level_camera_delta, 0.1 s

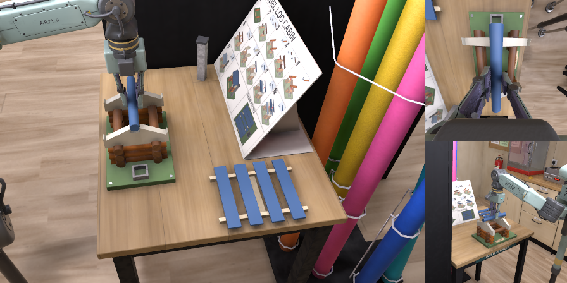R -171 616 717, 0 100 0, -98 0 -18, 20. Base. Camera 773, 2 73 69, 100 -3 0

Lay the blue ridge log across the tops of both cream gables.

R500503500500500500480 B500500500
